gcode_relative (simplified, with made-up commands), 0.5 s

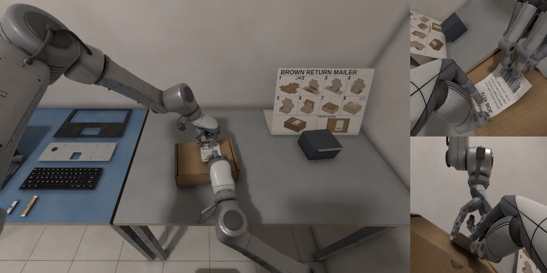R 525 -26 111, 81 9 -57, 57 7 82, 0, tips 17 43 134, 25 56 135, 7 55 135, -11 47 60. L 612 -4 98, -1 12 -99, -11 99 13, 8, tips 16 -32 134, 17 -66 135, 7 -47 80, -11 -43 71. Base. Head 0 47. Camera 132 -1 659, 68 0 -73, 0 -100 0

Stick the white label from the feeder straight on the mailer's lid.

T1 G91 G1 X-0.1 Y0.8 Z3.3
T1 M100 (thumb) 5.0 -12.4 3.9
T1 M100 (index) 0.8 7.5 3.0
T1 M100 (middle) 1.0 5.3 2.7
T2 G91 G1 X0.0 Y0.0 Z0.0 A0.0 B0.0 C0.0 S13.9
T2 M100 (index) -0.1 -2.7 0.0
